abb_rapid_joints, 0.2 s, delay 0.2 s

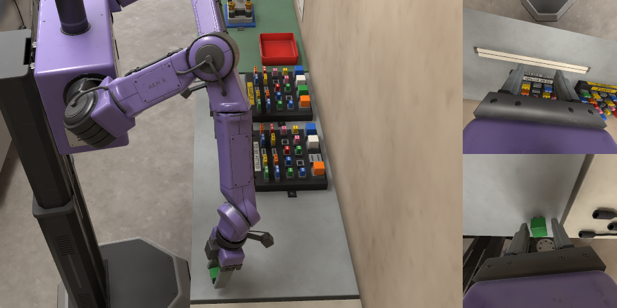R joints 123 2 -35 120 54 -34 115, 286 -445 892, -25 -2 -97, 10 -100 0, 46. L joints 111 5 70 103 85 81 -123, 370 -71 1021, 0 0 -100, 18 98 0, 60. Torso joints 833. Base. Camera 176 -1152 1987, 15 70 -70, 98 -21 -1
T_ROB_R: MoveAbsJ [122.6,1.5,-34.5,119.9,53.9,-34.0,114.7], vmax, fine, tool0;
T_ROB_R: g_MoveTo 45.7;
T_ROB_L: MoveAbsJ [111.0,5.1,69.8,102.7,84.6,81.3,-123.3], vmax, fine, tool0;
T_ROB_L: g_MoveTo 59.7;
Set_torso [833.4];
Set_base [0.0,0.0,0.0];

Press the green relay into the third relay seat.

T_ROB_R: MoveAbsJ [128.2,10.2,-30.5,120.0,30.8,-28.0,129.7], vmax, fine, tool0;
T_ROB_R: g_MoveTo 5.7;
T_ROB_L: MoveAbsJ [111.1,5.1,69.8,102.8,84.7,81.3,-123.3], vmax, fine, tool0;
